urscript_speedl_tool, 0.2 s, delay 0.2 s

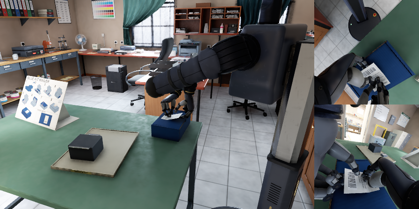R 66 514 1117, 0 88 -48, -81 -29 -52, 0, tips 15 45 123, 24 50 126, 5 49 123, -10 43 56, -22 42 51. L 116 495 1096, -65 71 27, -63 -71 32, 23, tips 15 -28 124, 24 -66 125, 6 -66 125, -10 -41 64, -21 -39 59. Base. Camera 1425, -1 37 93, 100 1 0

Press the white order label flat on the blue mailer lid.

speedl(in_tool([0.000, 0.000, 0.000, 0.00, 0.00, 0.00]), a=5) # right
rq_move(255) # right
set_thumb([0.000, 0.000, 0.000]) # right
set_index([0.000, 0.000, 0.000]) # right
set_middle([0.000, 0.000, 0.000]) # right
set_ring([0.000, 0.000, 0.000]) # right
set_little([0.000, 0.000, 0.000]) # right
speedl(in_tool([-0.003, -0.042, -0.051, 0.00, 0.00, 0.00]), a=5) # left
rq_move(196) # left
set_thumb([0.000, 0.000, 0.000]) # left
set_index([-0.001, 0.008, -0.002]) # left
set_middle([0.000, 0.000, 0.000]) # left
set_ring([0.000, 0.005, 0.004]) # left
set_little([0.000, 0.000, 0.000]) # left
set_base([0.000, 0.000, 0.00])
